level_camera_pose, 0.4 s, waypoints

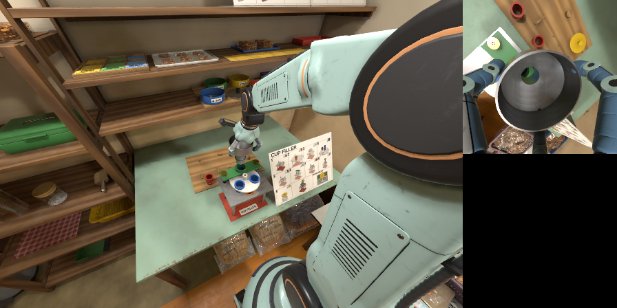R 42 420 488, -11 93 35, 70 -18 69, 97, tips 0 -60 147, 48 27 147, -48 27 147. Base. Head -24 44. Camera 1576, 0 70 72, 100 0 0
R510605372489593535570482569097t500500500i500500500m500500500 B500500500 E500500

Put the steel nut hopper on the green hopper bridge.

R511608369489593534570483569083t500514500i483490499m517490499 E501500
